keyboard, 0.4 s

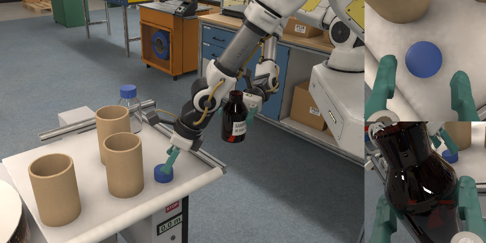R 147 421 828, -59 14 -79, -80 0 60, 69. L -28 465 678, -42 91 6, 16 0 99, 61. Camera 1516, 0 47 88, 100 0 0

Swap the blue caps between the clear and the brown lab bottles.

R> x14 L> a11 f24 w1
